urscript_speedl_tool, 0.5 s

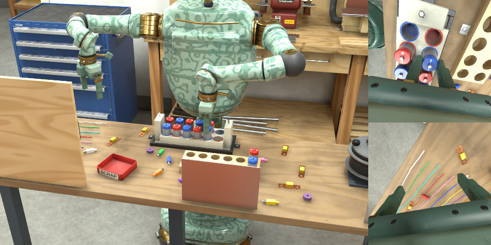R -371 739 1597, 0 100 0, 63 0 -77, 110. L 78 832 1455, 0 100 0, -22 0 -98, 31. Base. Camera 917, -1 49 87, 100 1 0

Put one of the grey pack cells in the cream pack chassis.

speedl(in_tool([0.000, 0.000, 0.000, 0.00, 0.00, 0.00]), a=5) # right
rq_move(0) # right
speedl(in_tool([0.000, -0.001, 0.013, 0.00, 0.01, 0.00]), a=5) # left
rq_move(255) # left
set_base([0.000, 0.000, 0.000])
